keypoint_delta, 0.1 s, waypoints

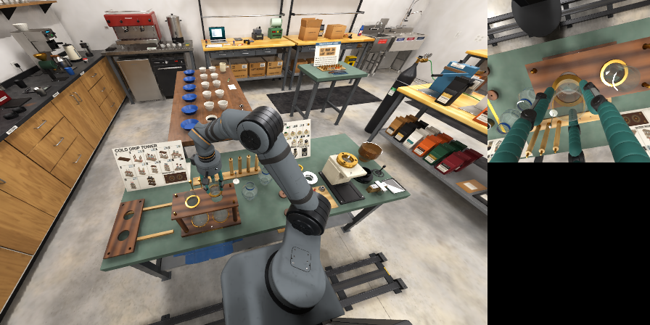R -138 632 437, 0 100 0, -73 0 -69, 55. Base. Camera 953, 0 73 68, 100 0 0

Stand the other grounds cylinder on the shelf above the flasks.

R499515500498501496506501504
